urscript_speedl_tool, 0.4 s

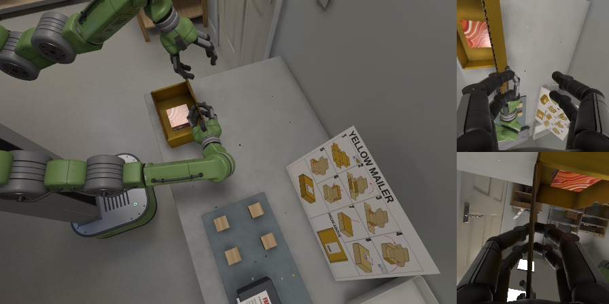R -83 712 444, -29 27 92, -91 23 -35, 0, tips 18 -5 145, 18 7 146, -18 5 146, -18 -7 146. L -71 550 500, 40 92 1, 85 -38 37, 58, tips 18 37 146, 18 -37 146, -18 -37 147, -18 37 147. Base. Camera 885, 2 93 37, 100 -3 0

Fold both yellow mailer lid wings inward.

speedl(in_tool([0.006, 0.011, -0.007, 0.13, 0.01, -0.23]), a=5) # right
rq_move(255) # right
set_thumb([0.000, 0.000, 0.000]) # right
set_index([0.000, 0.000, 0.000]) # right
set_middle([0.000, 0.000, 0.000]) # right
set_ring([0.000, 0.000, 0.000]) # right
speedl(in_tool([0.001, 0.000, 0.000, 0.00, 0.00, 0.00]), a=5) # left
rq_move(137) # left
set_thumb([0.000, 0.000, 0.000]) # left
set_index([0.000, 0.000, 0.000]) # left
set_middle([0.000, 0.000, 0.000]) # left
set_ring([0.000, 0.000, 0.000]) # left
set_base([0.000, 0.000, 0.000])
